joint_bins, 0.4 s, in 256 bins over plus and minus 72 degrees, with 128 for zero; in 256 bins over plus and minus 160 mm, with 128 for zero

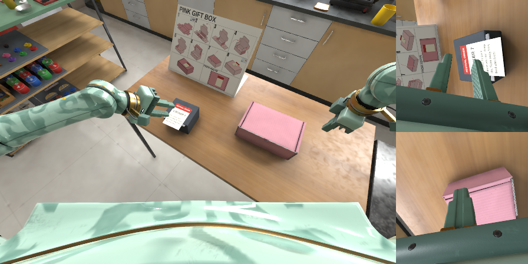R joints 101 81 -115 113 102 -84 6, 387 -432 961, 8 -5 -100, -79 60 -9, 0. L joints 53 54 -69 119 73 -48 104, 452 105 973, 38 -64 -67, -34 58 -74, 30. Torso joints 383. Base. Head 0 60. Camera 117 1 1403, 50 0 -87, 0 -100 0

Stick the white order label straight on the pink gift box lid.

128 128 128 128 128 128 128 0 128 128 128 128 128 128 128 70 128 121 132 140 128 128
